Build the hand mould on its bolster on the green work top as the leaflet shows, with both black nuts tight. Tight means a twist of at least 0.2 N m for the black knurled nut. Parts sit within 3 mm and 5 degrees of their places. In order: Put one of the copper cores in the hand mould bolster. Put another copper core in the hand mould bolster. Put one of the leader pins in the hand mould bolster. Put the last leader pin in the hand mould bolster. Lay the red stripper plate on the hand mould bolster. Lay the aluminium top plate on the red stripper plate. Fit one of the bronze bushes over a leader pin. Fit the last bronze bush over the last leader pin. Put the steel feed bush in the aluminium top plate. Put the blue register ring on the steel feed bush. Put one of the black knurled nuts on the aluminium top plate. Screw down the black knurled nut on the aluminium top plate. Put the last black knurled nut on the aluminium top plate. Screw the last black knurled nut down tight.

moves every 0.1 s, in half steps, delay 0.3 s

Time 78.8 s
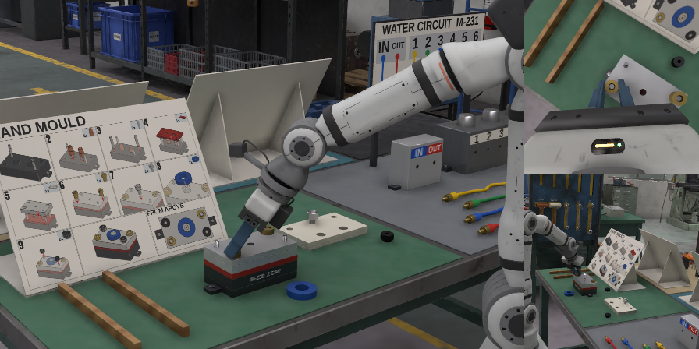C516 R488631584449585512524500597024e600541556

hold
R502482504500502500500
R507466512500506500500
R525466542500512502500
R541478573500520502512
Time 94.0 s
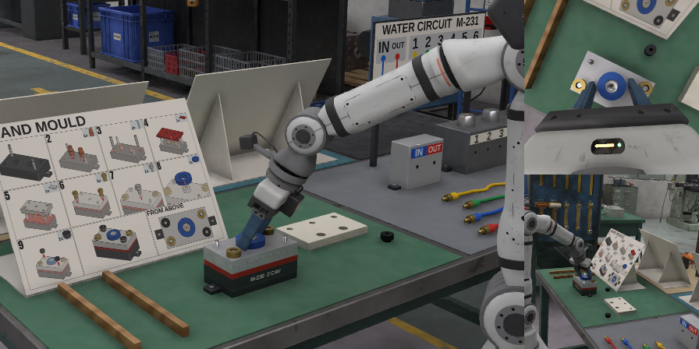C516 R495631597458589517536500593060e600541557

R568472547495502488488
R586488558495502484500
R591502562495504484500
R591514564493504484500
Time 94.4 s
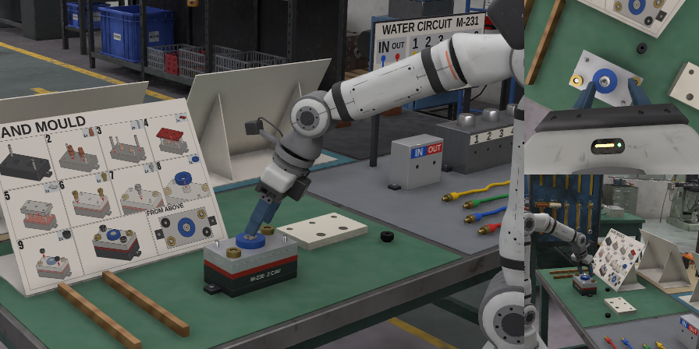C516 R503624603463592515537500593060e605541555

R593516563493504482500
R593518563495504482500
R593520563495504482500
R593520563495504482500
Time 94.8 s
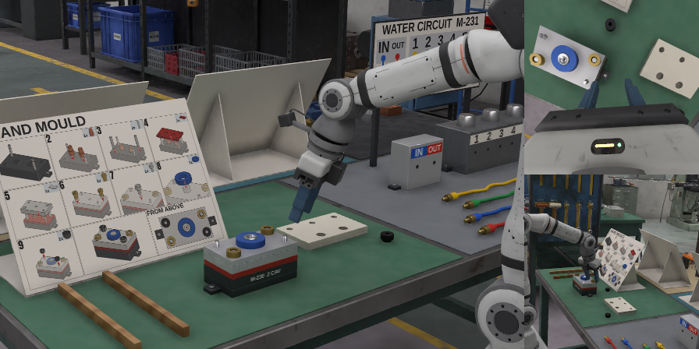C516 R523626616474596510539501592048e606541553

R593520563493504482500
R593522563493502482500
R591528564495502482500
R584538558495504482500
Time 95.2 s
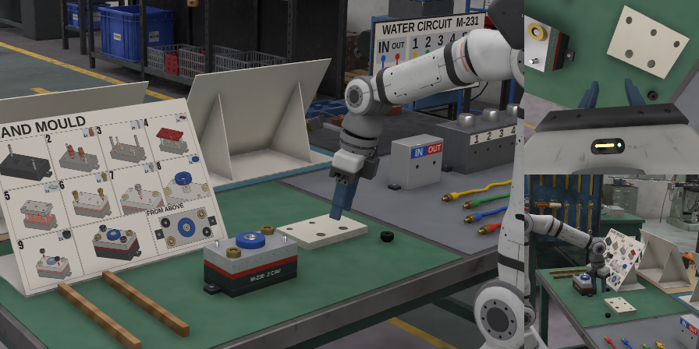C516 R543630630485599506542501591048e603541555

R576546551495504484500
R549544535495502488500
R523536516497502492500
R508522505
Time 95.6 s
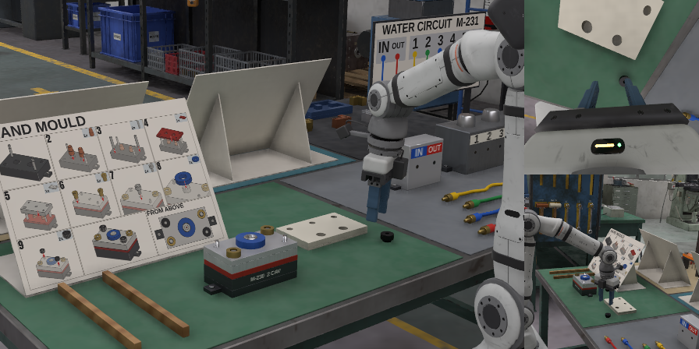C516 R559636641495600502543501590048e600541561

hold
hold
hold
R500514500
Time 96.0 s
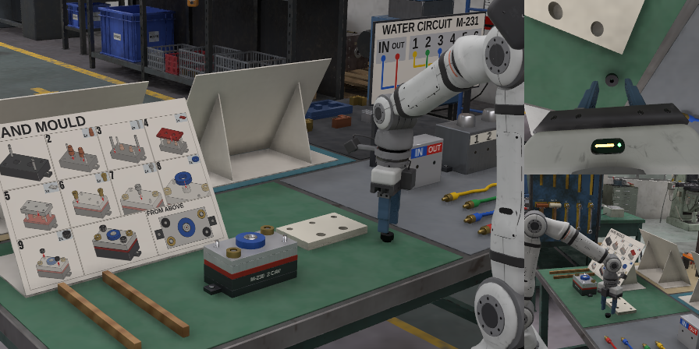C516 R564642645500600500544500590048e598542568

R498526500
R498528500
R500522500
R502512500
hold
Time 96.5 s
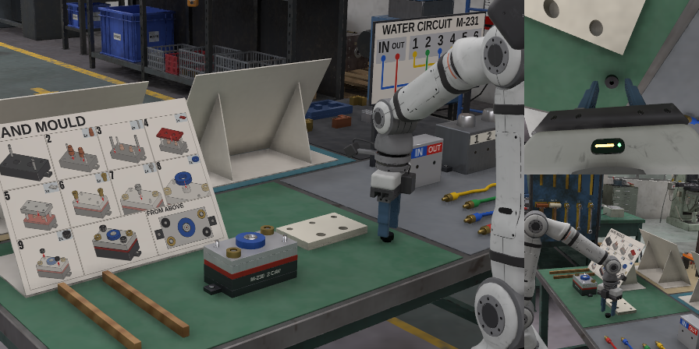C516 R564645645500600500544500590048e597542569

R500500500
R500500500500500500460
R500500500500500500460
R500500500500500500460
R500500500500500500460
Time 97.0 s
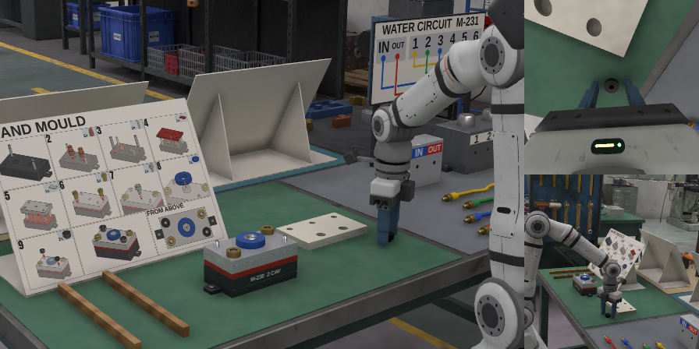C516 R564648645500600500544500590048e596542571

R500500500500500500464
hold
hold
hold
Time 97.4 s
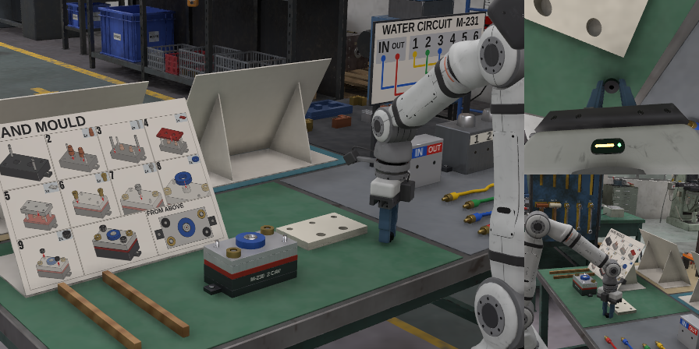C516 R564648645500600500544500590026e596542571

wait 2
R500486500500494500500
R498472498500488500500
R494456494500480500500
R487446489500472500500
R477444482500466500500
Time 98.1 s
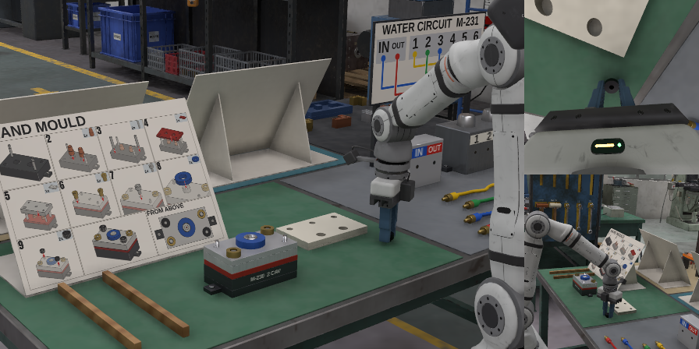C516 R564646645500600500542500591025e597542569

R468448474500464500500
R464456469500464500500
R459464465500464500500
R455472461498464500500
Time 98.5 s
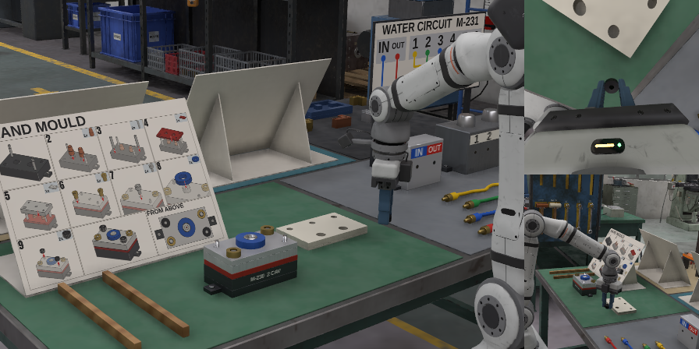C516 R561637643500600500524500597025e599541565

R453476461498464500500
R451480459500464500500
R451484459500464500500
R451488459498464500500
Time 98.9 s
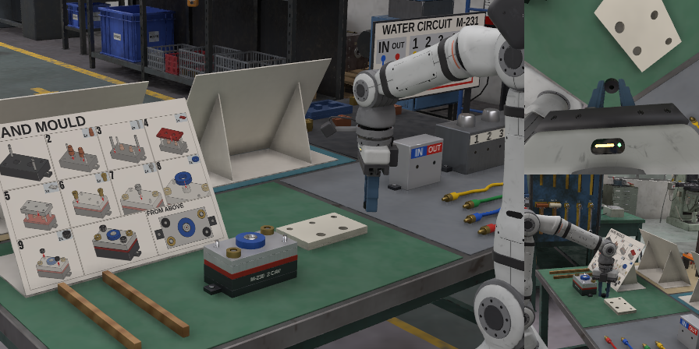C516 R552628635500600500497500600025e600541560

R451488459498464502500
R449488460500464502500
R451488459500464500500
R451488459500466500500
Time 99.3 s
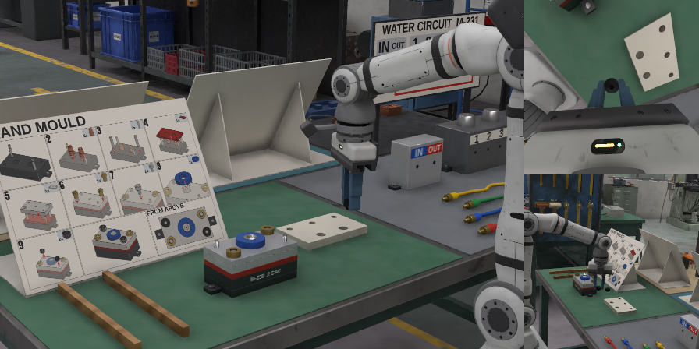C516 R541625626501600500470500595025e601541558

R449488460498466500500
R449490458498464502500
R449494460500464502500
R451496459500464500500
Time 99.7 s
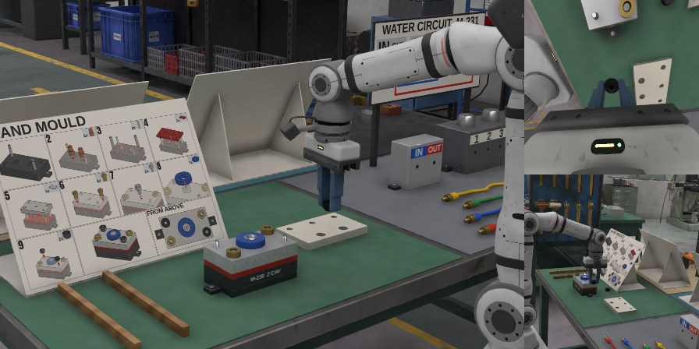C516 R529622616501600501443500582025e599541559

R451502459498464500500
R453512461498466500500
R460520467500468502500
R474524480500476502500
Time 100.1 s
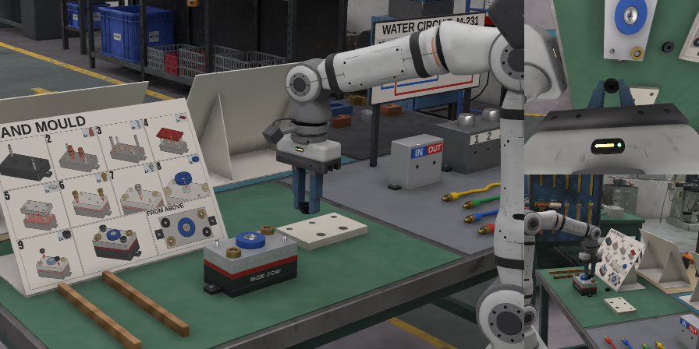C516 R518621607501600500422500563025e595541560

R491522493500486500500
R498512498500494500500
hold
R500500500
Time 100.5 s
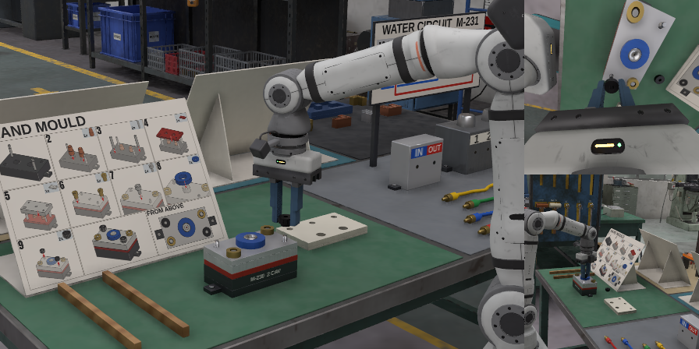C516 R511625601500600500411500546025e592542561

hold
hold
R500504500
R500510500
R502512500
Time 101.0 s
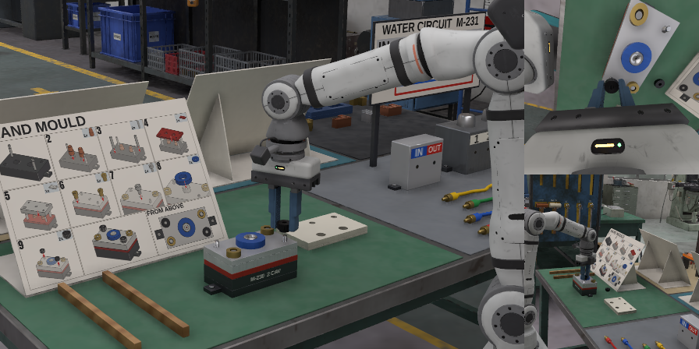C516 R510626601500600500410500544025e591542561

R502512500
R500512500
R498514500
hold
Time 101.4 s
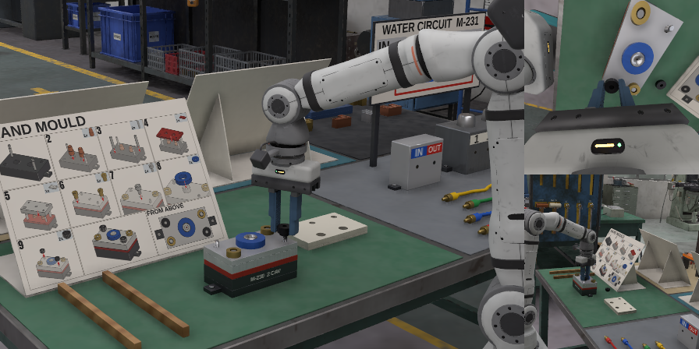C516 R511629601500600500410500544025e591542561

R498504502
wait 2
R498504502500544500500
R498504502500590500500
R498504502500608500500
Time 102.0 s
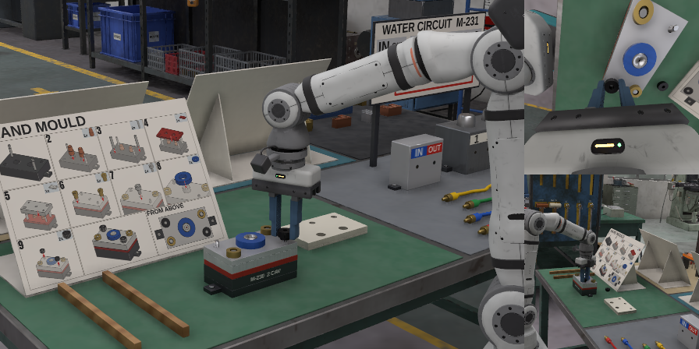C516 R511630600500600500410500544025e590542561

R498504502500610500500
R498504502500610500500
R498504502500608500500
R498504502500608500500
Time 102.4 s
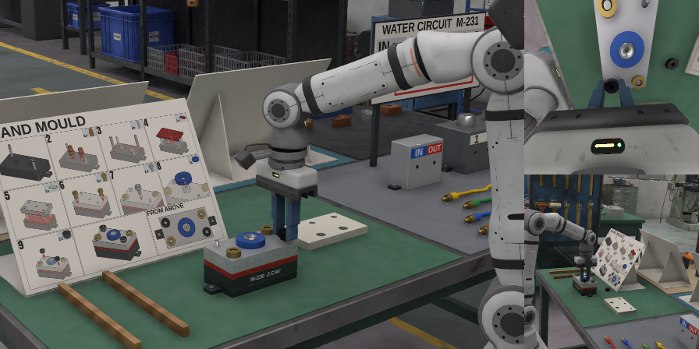C516 R511630600500600500445500583025e590542562

R498504502500610500500
R498504502500610500500
R498504502500610500500
R498504502500610500500
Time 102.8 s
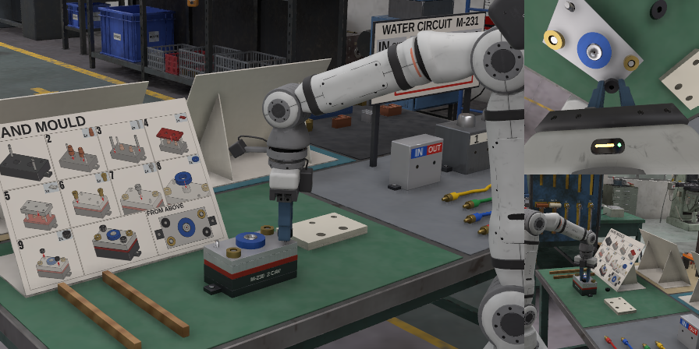C516 R511630600500600500532500595025e590542561

R498504502500610500500
R498504502500610500500
R498504502500608500500
R498504502500608500500
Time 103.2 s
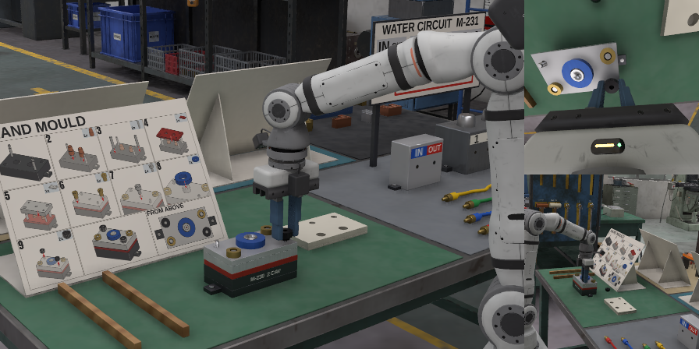C516 R511630600500600500586500550025e591542561

R498504502500610500500
R498502502500610500500
R498502502500610500500
R498502502500610500500
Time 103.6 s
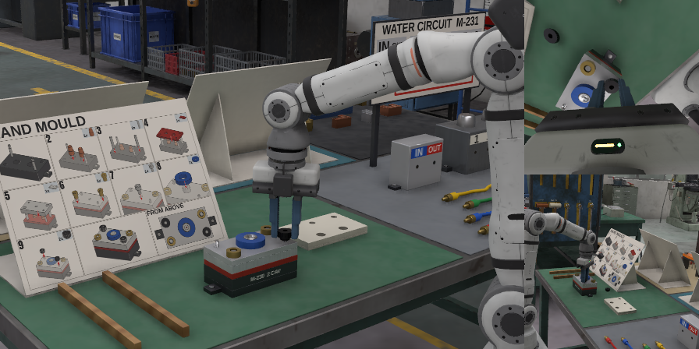C516 R511630600500600500596500472025e591542561

R498502502500610500500
R498502502500608500500
R498502502500602500500
R498502502500564500500
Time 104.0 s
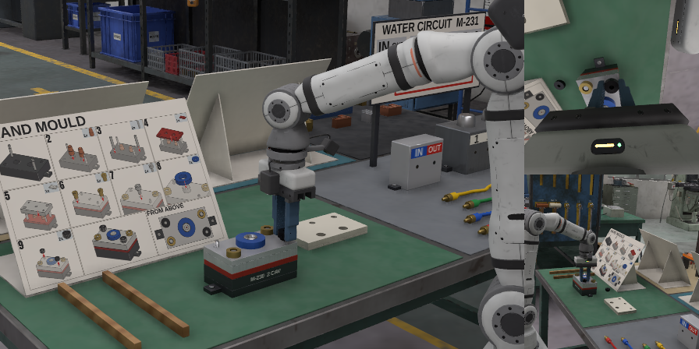C516 R511630600500600500536500407025e591542561

R498502502500524500500
hold
hold
R498502502500500500510
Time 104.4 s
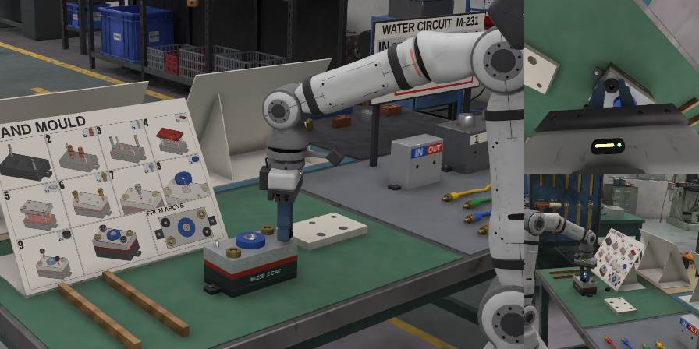C516 R511630600500600500479500402025e590542561

R498502502500500500507
hold
hold
R500500500500492500500
R502500500500454500500
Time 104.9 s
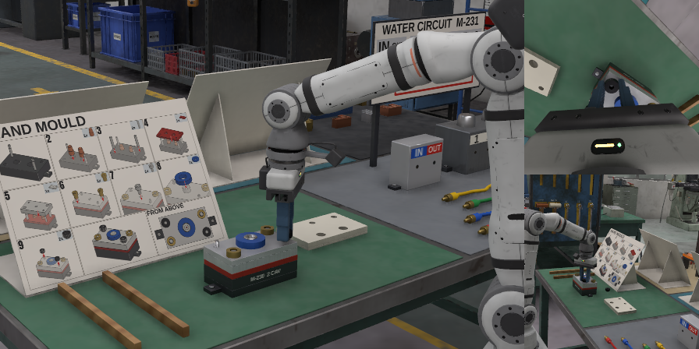C516 R511630600500600500478500402025e590542561

R500500500500414500500
R500500500500396500500
R500500500500392500500
R500500500500390500500
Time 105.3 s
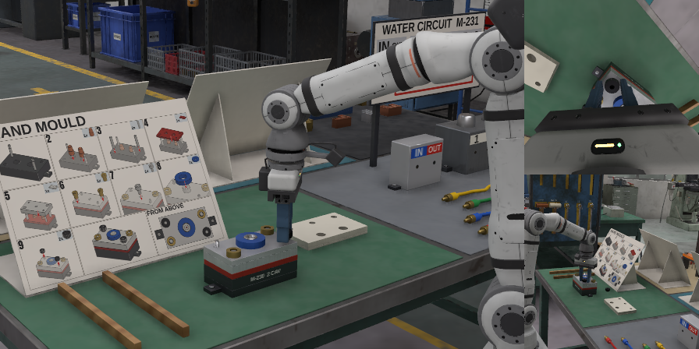C516 R511631601500600500492500400032e590542562

R500500500500390500500
R500500500500392500500
R500500500500392500500
R500500500500392500500
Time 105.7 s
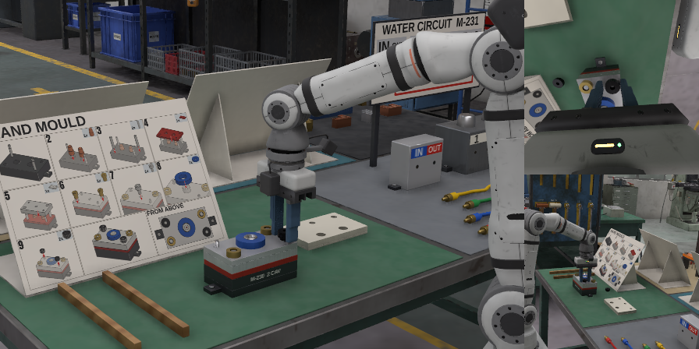C516 R510631601500600500574500433032e590542562

R500500500500392500500
R500498500500390500500
R500498500500390500500
R500500500500392500500
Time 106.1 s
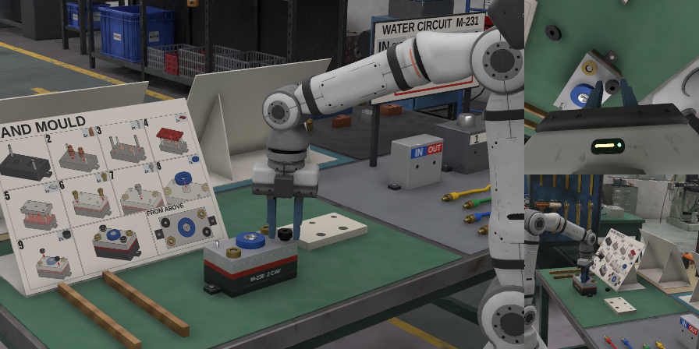C516 R510631601500600500600500508032e590542562

R500500500500392498500
R500500500500390498500
R500500500500390500500
R502500500500392500500
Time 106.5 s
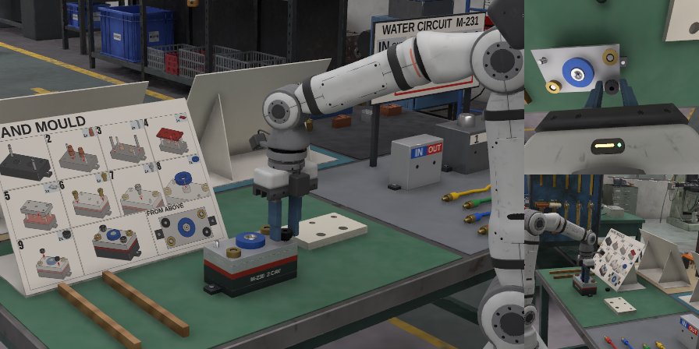C516 R510631601500600500562500578032e590542562

R500500500500392500500
R500500500500392500500
R500500500500392500500
R500500500500390500500
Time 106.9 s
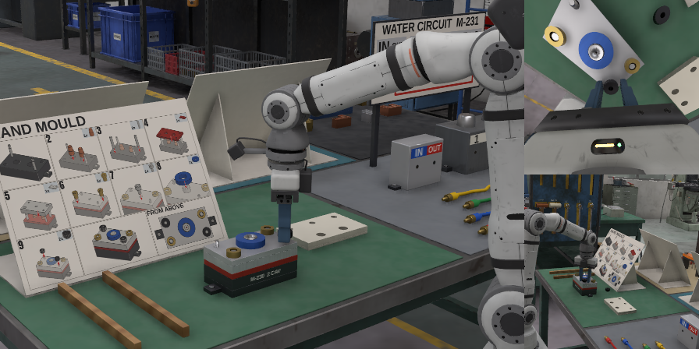C516 R511631601500600500485500599032e590542562

R500500500500390500500
R500500500500392502500
R500500498500392502500
R500500500500390500500
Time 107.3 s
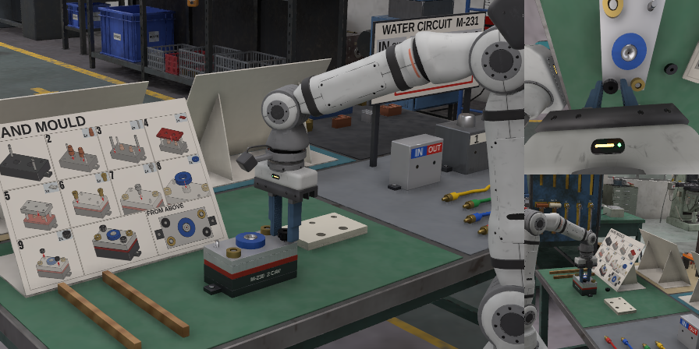C516 R510631601501600500417500556032e590542562

R500500500500390500500
R500500500500392500500
R500498500500400500500
R500498500500436500500
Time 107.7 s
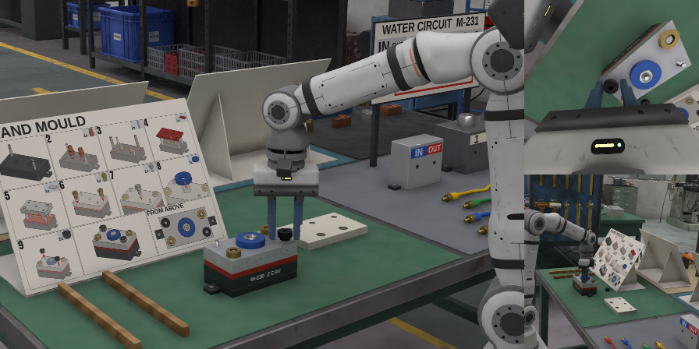C516 R510631601500600500403500477032e590542562

hold
hold
R500500500500500500489
hold
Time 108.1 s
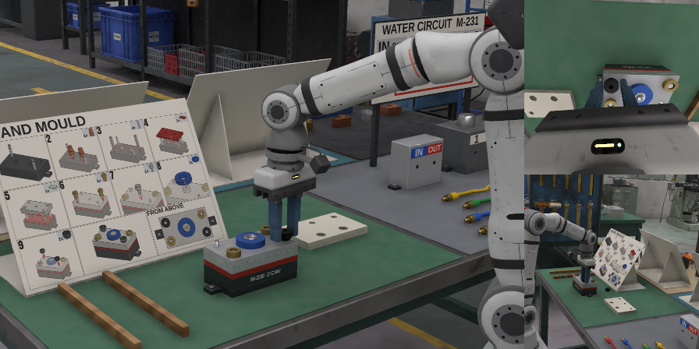C516 R510631601500600500431500428032e590542562

hold
hold
hold
hold
R500500500500508500495
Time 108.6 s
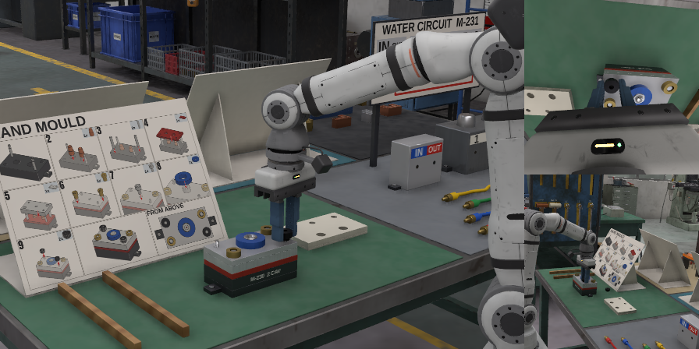C516 R510631601500600500432500427025e590542562

R500500500500546500500
R500500500500586500500
R500500500500606500500
R500500498500608500500
R498500498500608500500
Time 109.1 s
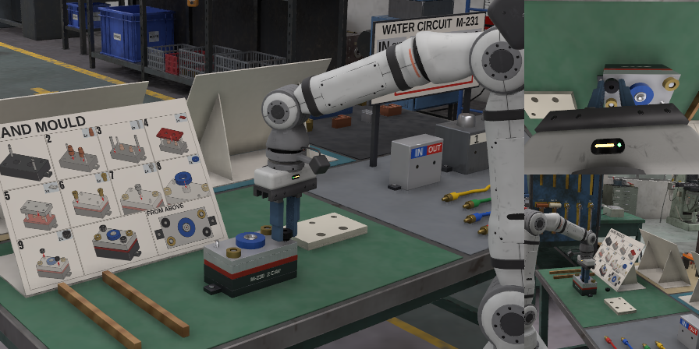C516 R511631601500600500417500445025e590542562

R498500498500610500500
R498500498500610500500
R498500498500608500500
R496500498500608500500
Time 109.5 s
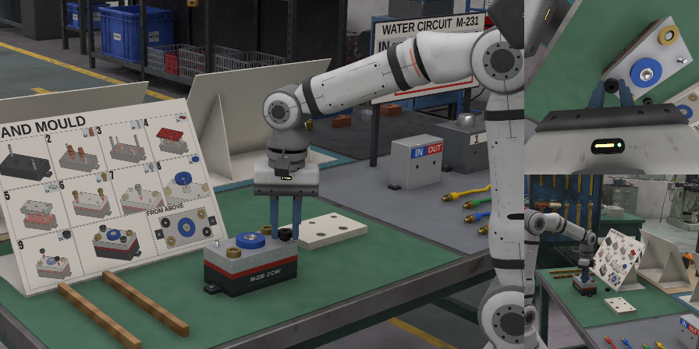C516 R511631601500600500403500523025e590542562

R496500500500610500500
R496500500500610502500
R496500500500608502500
R496500500500608500500
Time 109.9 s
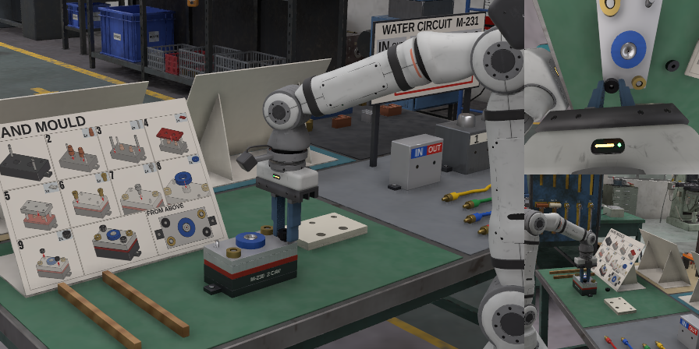C516 R511631601501600500442500581025e590542562

R494500502500610500500
R494500502500610502500
R496500502502608502500
R496500502502608502500
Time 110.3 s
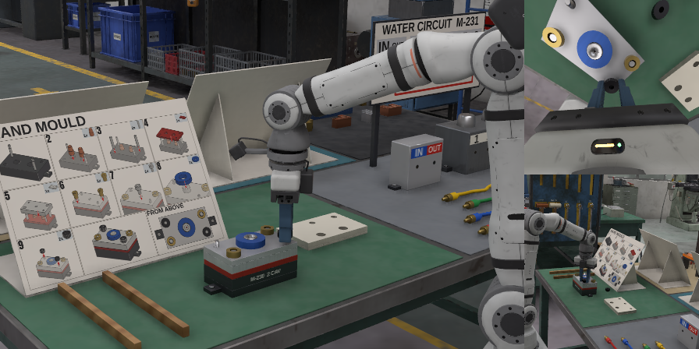C516 R511631600501600500530500595025e590542562

R496500502500610500500
R498500502500610500500
R498498502500608502500
R498498502502608500500
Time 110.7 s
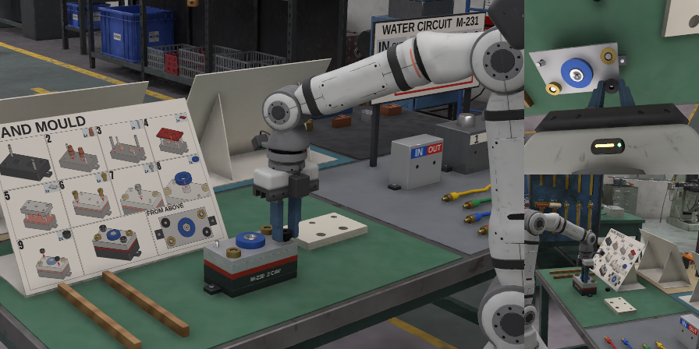C516 R511631600500600500590500543025e590542562

R498498502502610500500
R498498502500610500500
R498498502500608502500
R498498502502608500500
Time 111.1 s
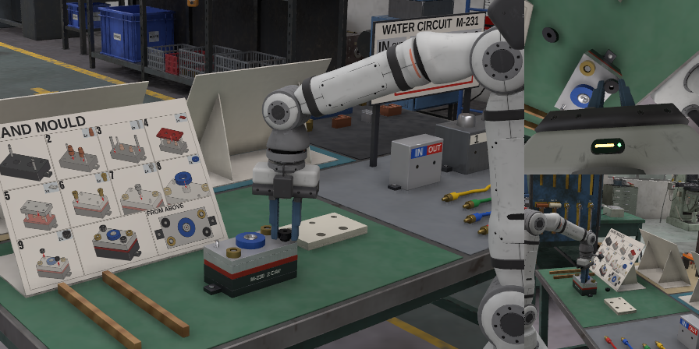C516 R511631600500600500596499473025e590542562

R498498502500610500500
R498498502502610500500
R498498502502602500500
R498498502500562502500
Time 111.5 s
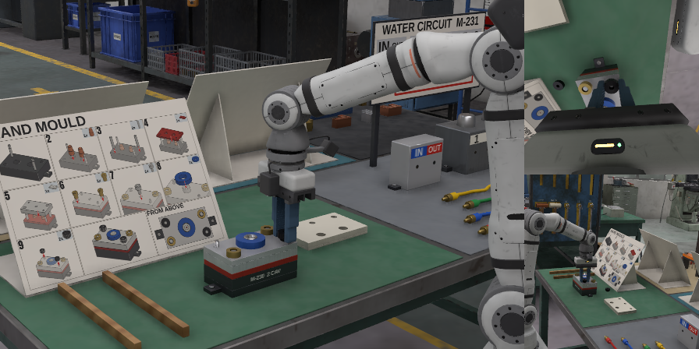C516 R511631600501600500536499407025e590542562

R498498502500522502500
hold
hold
R500498502502498500510
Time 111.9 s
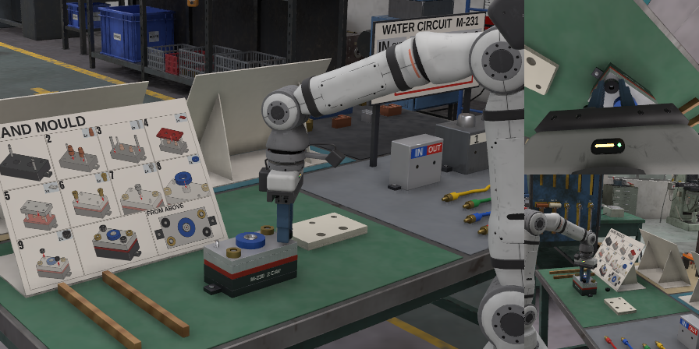C516 R511631600500600500479500402025e590542562

R500498502502498500507
hold
hold
R500500500500492500500
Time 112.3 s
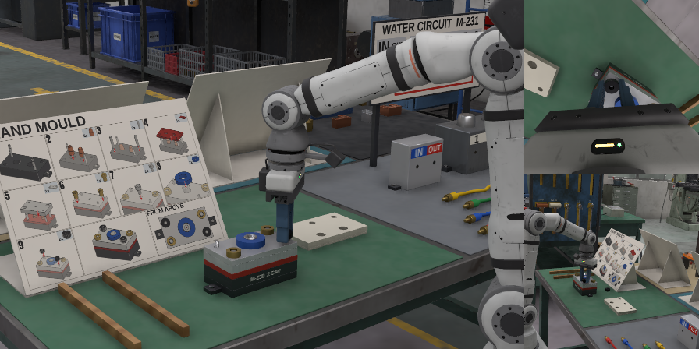C516 R511631601500600500478500403032e590542562

R500500498500454500500
R500500498500414500500
R500500500500396500500
R500500500498392500500
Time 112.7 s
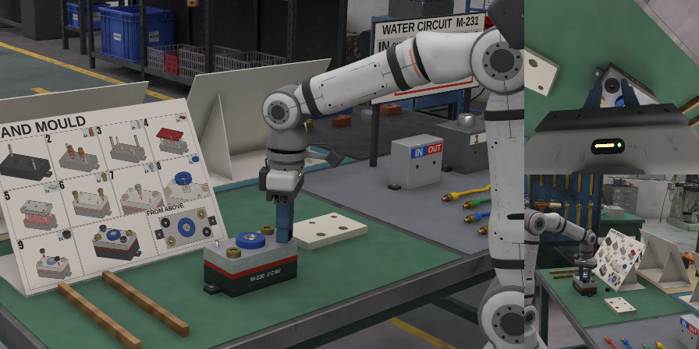C516 R511631601500600500480500402035e590542562

R500500500498390500500
R500500500500390500500
R500500500500392500500
R500500500500392500500
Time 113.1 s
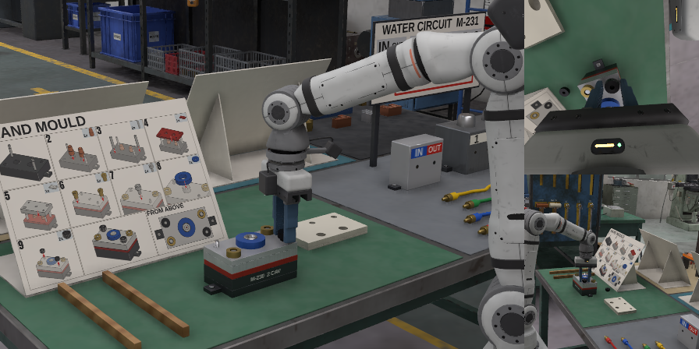C516 R510631600500600500558500419032e590542562

R500500500500392500500
R500500500500392500500
R500500500500390500500
R500500500500390500500
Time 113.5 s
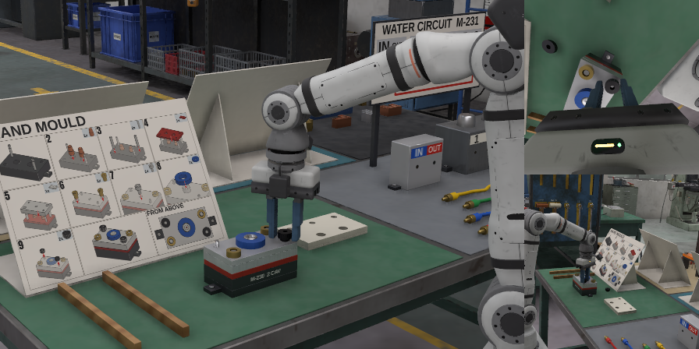C516 R510631600500600500597500477032e590542562

R500500500500392500500
R500500500500392500500
R500500500500390500500
R500500500500390500500
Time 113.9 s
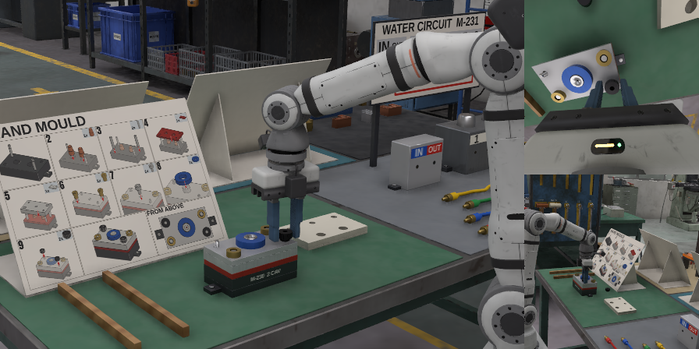C516 R510631600500600500577500564032e590542562

R500500500500392500500
R500498500500392500500
R500498500500392500500
R500500500500392500500
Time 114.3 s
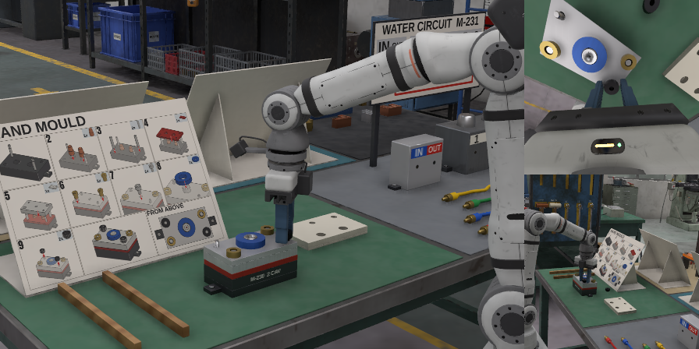C516 R510631600500600500515500599032e590542562

R500500500500390500500
R500500500500390500500
R500500500500392500500
R500500500500392502500
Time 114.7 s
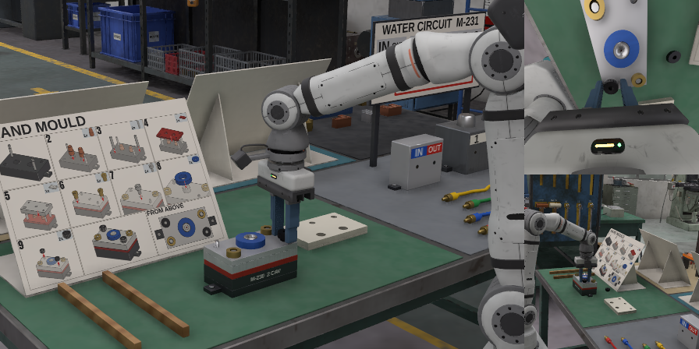C516 R510631600500600500430500572032e590542562

R500500500500390502500
R502500500500390500500
R500500500502392500500
R500500500500400500500
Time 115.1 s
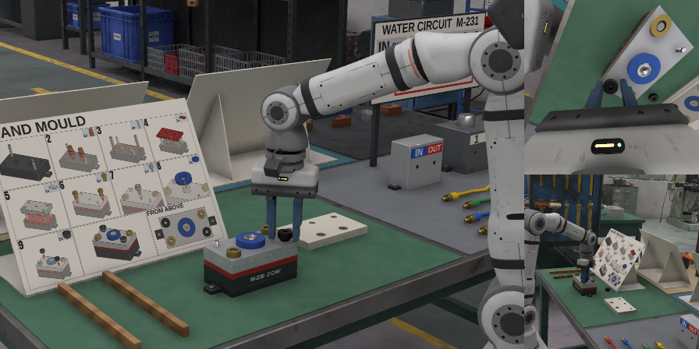C516 R510631600500600500400500508032e590542562

R500500500500436500500
hold
hold
R500498500500500500488
